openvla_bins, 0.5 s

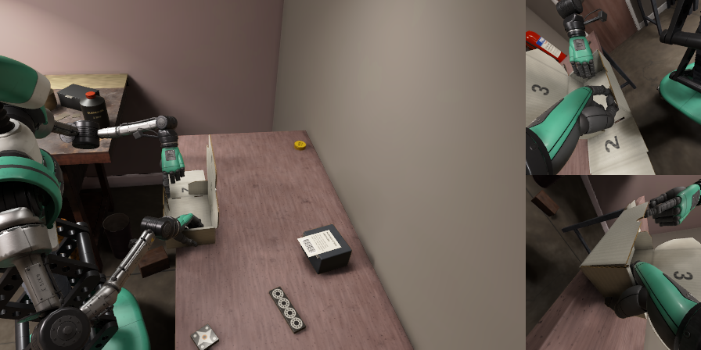R -224 214 1192, 50 65 58, -18 -57 80, 3, tips 16 37 124, 21 55 123, 5 55 123, -12 55 121, -28 58 109. L -338 32 1342, -6 76 65, -26 -64 73, 0, tips 32 -78 94, 27 -110 121, 5 -40 64, -10 -38 59, -22 -37 54. Base. Camera 1805, 6 -78 -63

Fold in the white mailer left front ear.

128 128 128 128 128 128 0 128 128 128 128 128 128 128 128 128 128 128 128 128 128 128 146 102 154 128 128 128 0 128 128 128 129 128 128 128 128 128 128 128 128 128 128 128 128 128 128
